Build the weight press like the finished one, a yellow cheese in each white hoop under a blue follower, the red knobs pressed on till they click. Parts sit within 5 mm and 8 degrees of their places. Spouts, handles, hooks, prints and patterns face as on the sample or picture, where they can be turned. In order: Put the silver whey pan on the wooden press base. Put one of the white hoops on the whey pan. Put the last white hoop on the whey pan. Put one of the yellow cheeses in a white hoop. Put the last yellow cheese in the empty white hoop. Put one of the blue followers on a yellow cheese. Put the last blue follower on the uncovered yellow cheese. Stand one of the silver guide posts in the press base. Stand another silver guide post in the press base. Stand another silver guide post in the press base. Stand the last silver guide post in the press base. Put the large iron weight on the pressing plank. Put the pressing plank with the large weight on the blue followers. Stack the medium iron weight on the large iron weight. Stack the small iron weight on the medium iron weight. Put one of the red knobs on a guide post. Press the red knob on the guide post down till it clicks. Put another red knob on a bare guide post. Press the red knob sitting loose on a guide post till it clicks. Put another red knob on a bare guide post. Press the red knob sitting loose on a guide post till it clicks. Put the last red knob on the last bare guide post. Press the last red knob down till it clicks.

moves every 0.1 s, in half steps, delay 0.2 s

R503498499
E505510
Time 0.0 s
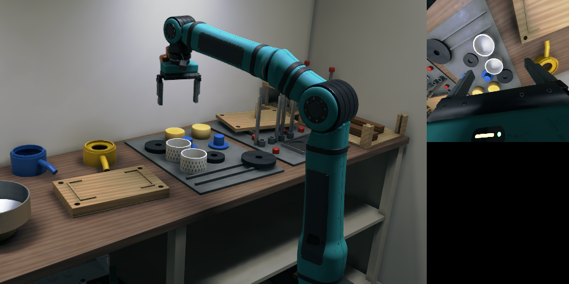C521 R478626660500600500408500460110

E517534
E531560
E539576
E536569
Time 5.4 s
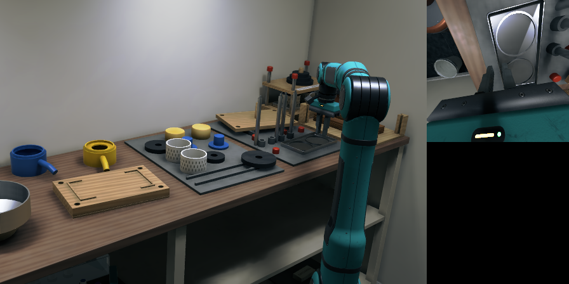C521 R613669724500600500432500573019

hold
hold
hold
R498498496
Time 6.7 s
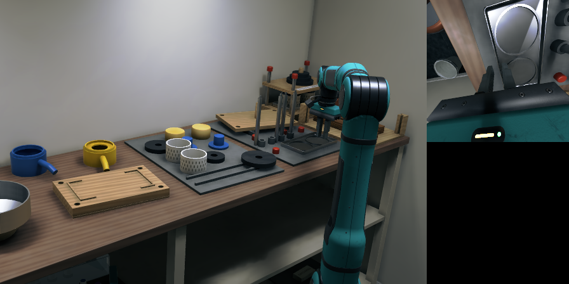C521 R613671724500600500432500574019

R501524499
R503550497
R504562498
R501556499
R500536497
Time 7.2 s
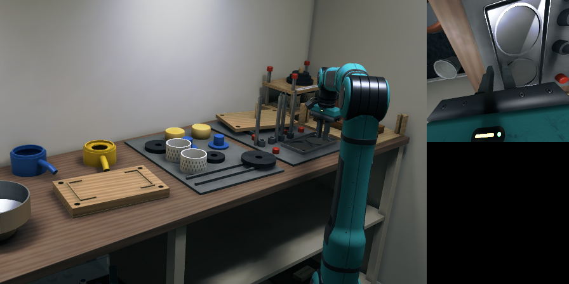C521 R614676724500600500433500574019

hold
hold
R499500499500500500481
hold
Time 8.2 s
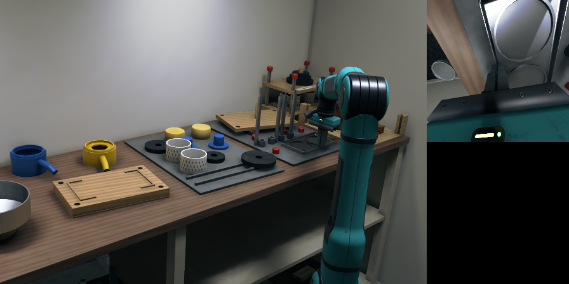C521 R614682724500600500433500574002

R477430439500502500500
R461430407501504501500
R438444387
R420456382501504501500
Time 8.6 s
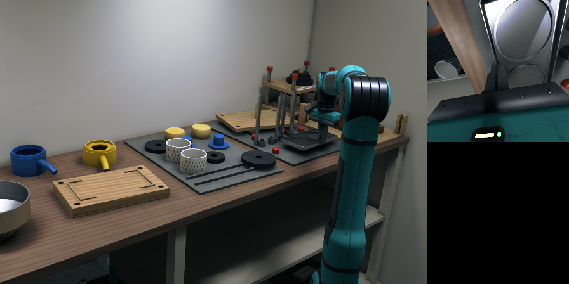C521 R611674717500600499433501574002

R407464385
R401468389
R396472391502504501500
R394474394
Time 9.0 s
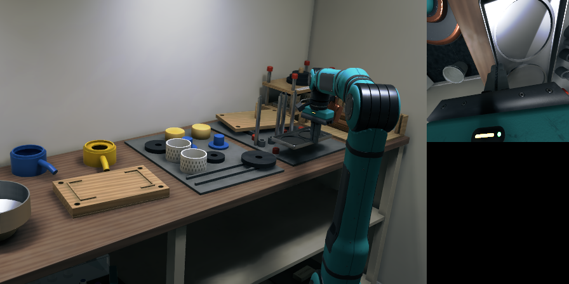C521 R598668699501600500434500575002

R390476395500504503500
R388476397500504503500
R386478399
R386478399499504502500
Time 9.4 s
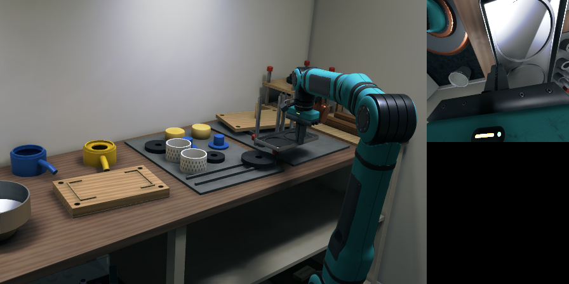C521 R581664683501600500436500577002

R384478402
R381480402500504503500
R379482405500504503500
R379482405500504503500
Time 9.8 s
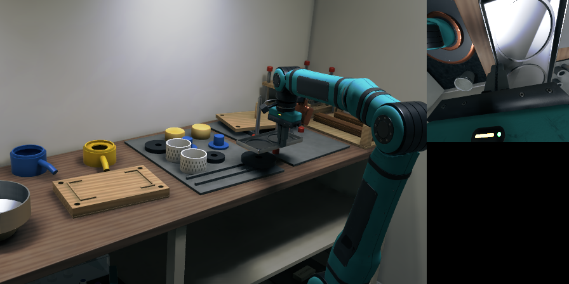C521 R562662667501600500437501578002

R378484409
R378484409500504503500
R375484410
R374484411499504502500
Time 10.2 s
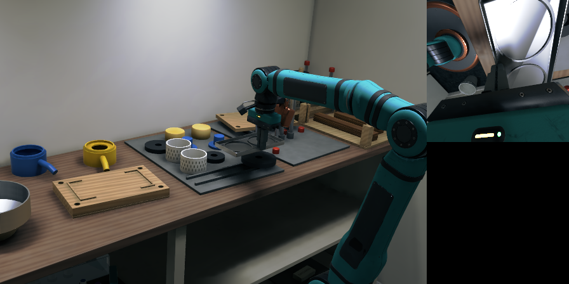C521 R543660653501600500439500579002

R373486413499504502500
R372488414
R370488416500504503500
R370490417
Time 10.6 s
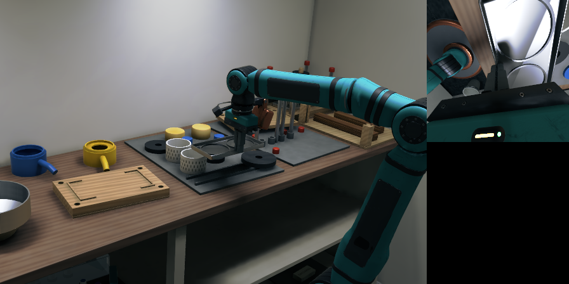C521 R524658640501600500441500581002

R369490419499504502500
R365490420499504502500
R364492422
R364492426
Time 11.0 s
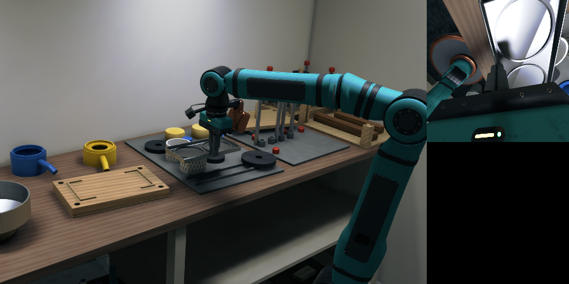C521 R503657627501600500442500582002

R362494428500504503500
R361496430
R360498432499504502500
R360500436499504502500
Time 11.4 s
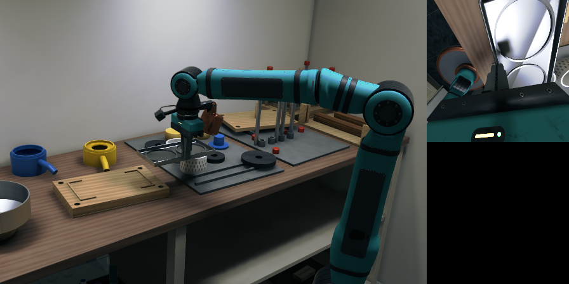C521 R482656616501600500444500583002

R359502441
R356504445501504503500
R360508451
R370514458501504503500
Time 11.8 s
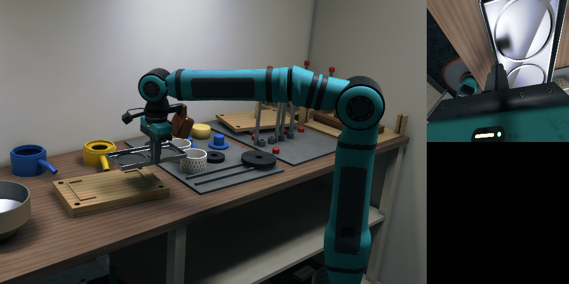C521 R460656607501600500445500584002

R396520469
R426522479
R458520488
R481518493
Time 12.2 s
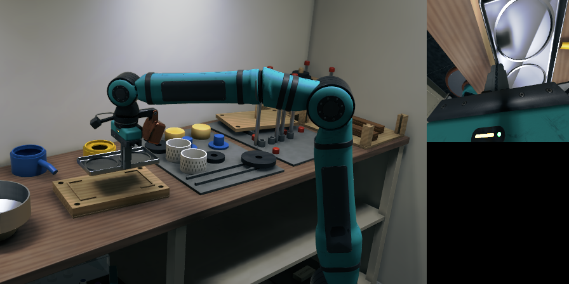C521 R442660601500600500447500585002

hold
R498504499
R500500500
hold
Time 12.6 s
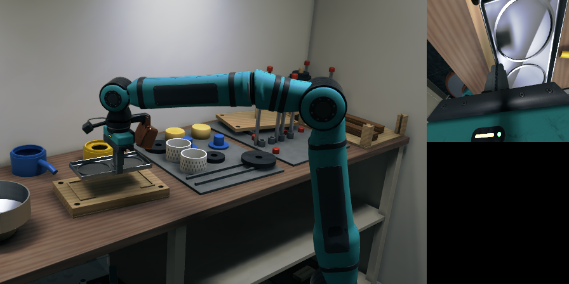C521 R440662600500600500447500585002

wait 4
R504494500
R506494501
hold
hold
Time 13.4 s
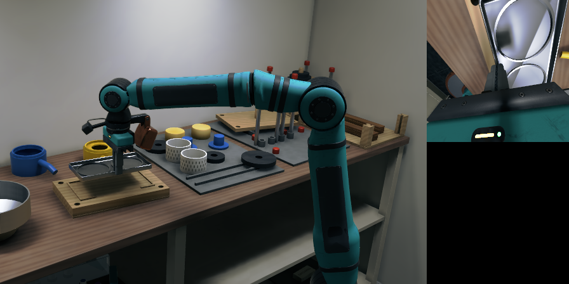C521 R439663600500600500447500585002

hold
hold
R502520501503500499500
R501544503
R499564502504502500500
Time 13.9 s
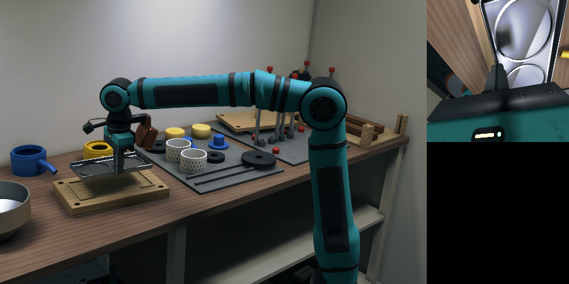C521 R440663601500600500447500585002

R499568502
R502554501
R503538499
R503520499
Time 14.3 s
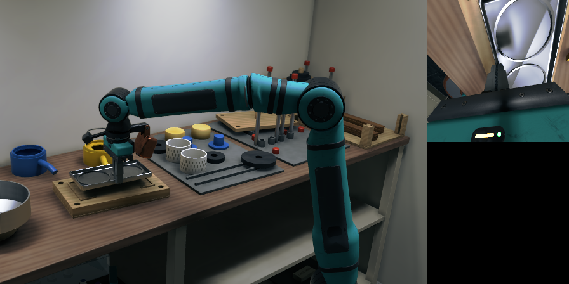C521 R439673601500600501448499585002

R503508499
hold
hold
R503492499
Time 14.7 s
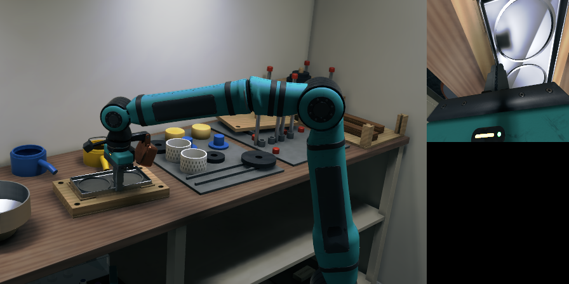C521 R439676601499600502448498585002

R503482499
R503478499
R503478499
hold
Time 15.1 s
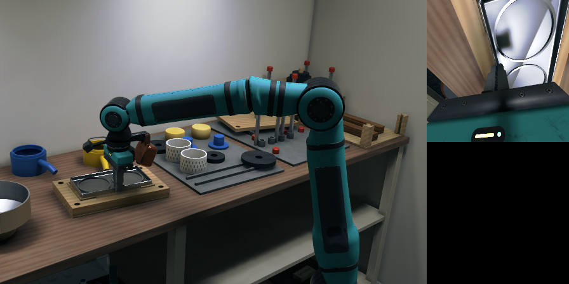C521 R439676601500600502448499585002

hold
hold
R503494499
hold
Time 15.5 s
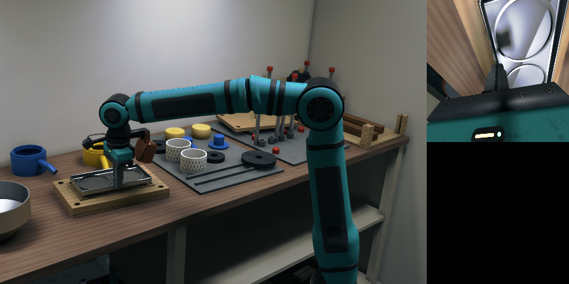C521 R439674601500600501448499585002

hold
R502502497
R502508497
R502512497
R503512499
R503506499
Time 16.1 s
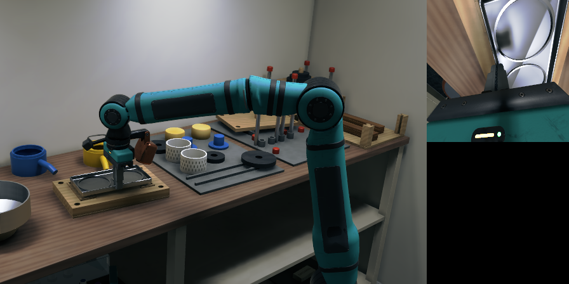C521 R439675601500600501448499585002

hold
hold
hold
R503498499500498500516
hold
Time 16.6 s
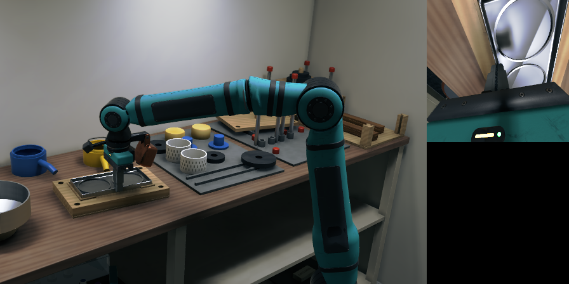C521 R439676601500600501448499585002

hold
hold
R501498498
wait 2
R510472506500498500500
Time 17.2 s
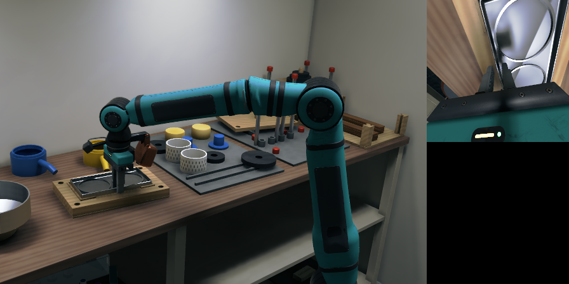C521 R439677601500600501447499585018

R521448520500494500507
R542430543500486500500
R562430566500478500517
R579440584500472500500
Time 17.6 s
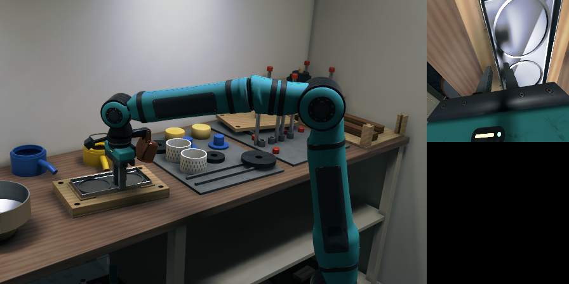C521 R442671604500600501445499583025

R590448594500468500520
R594456598500466500500
R595462602500466500520
R595470603500464500500
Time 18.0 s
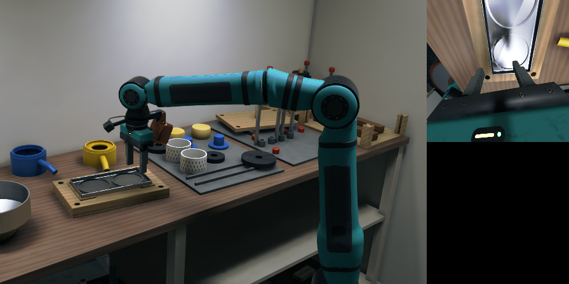C521 R454662618500600501432499573062

R597476603501464499517
R597482604502464499500
R599486605502464499507
R598492607500464500500
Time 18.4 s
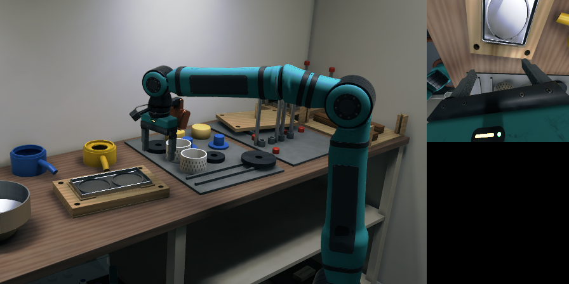C521 R469658634500600500419500558099

R597498604500466500500
R592508597500468500500
R583518588502470499500
R564526568502476499500
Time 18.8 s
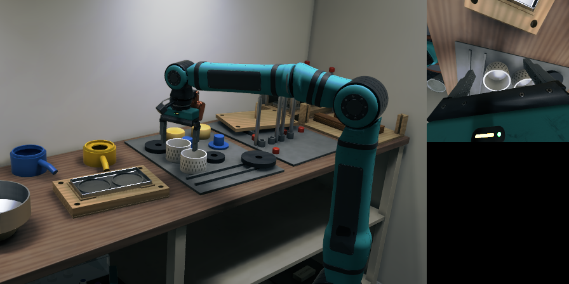C521 R484658651499600499409500542106

R545530546502484499500
R526526524
R514520510
R505512503
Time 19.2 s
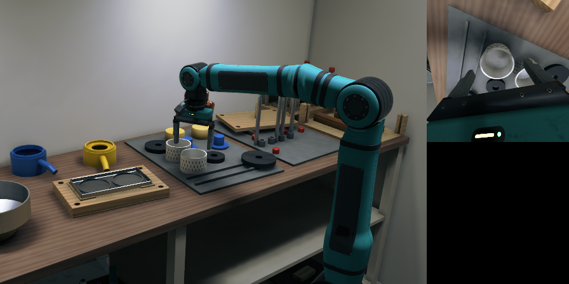C521 R492663660500600500405500532106

hold
hold
hold
hold
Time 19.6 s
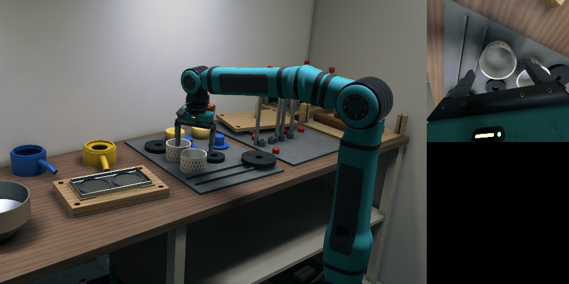C521 R493664660500600500405500531106

R504524499
R504550499
R504562499
R502558499
R501538497
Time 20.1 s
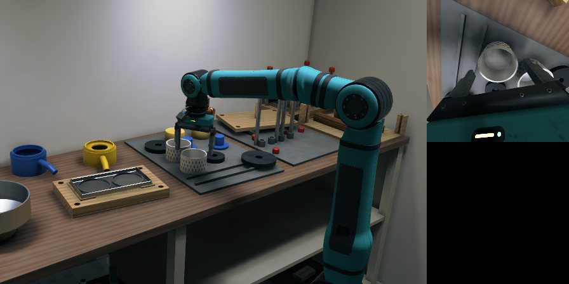C521 R493670660500600500405500531106

hold
hold
R502500499500500500497
R502498499500500500496
